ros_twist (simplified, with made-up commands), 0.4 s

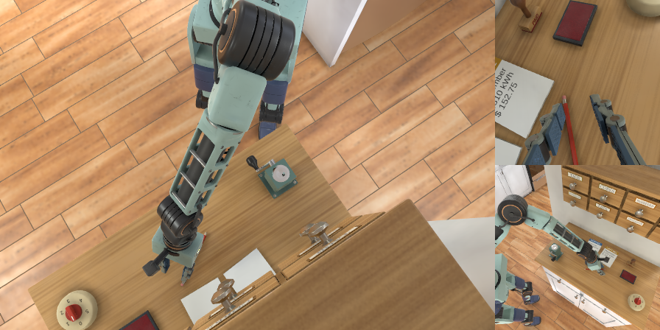R 693 -23 58, 47 -9 -88, -19 -98 0, 42. Camera 570 137 1030, -17 -4 -98, -20 98 0

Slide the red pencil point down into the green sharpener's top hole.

twist: {linear: {x: -0.005, y: 0.016, z: -0.012}, angular: {x: 0.00, y: 0.00, z: 0.00}}
gripper: {position: 0.042}
